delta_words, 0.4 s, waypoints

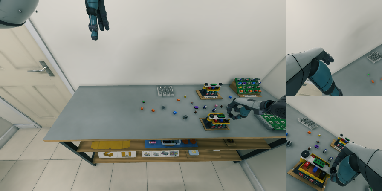R 557 534 377, -1 100 1, -2 -1 100, 8, tips 19 38 153, 25 79 155, 9 55 93. L -168 96 466, 0 100 0, 2 0 -100, 119, tips 21 14 152, 30 -130 154, 6 -130 154. Base. Camera 648, 0 70 72, 100 0 0

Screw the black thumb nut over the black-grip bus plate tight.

R right 0 open 8t497494500i502505500m500500499 L near 1 B500500500
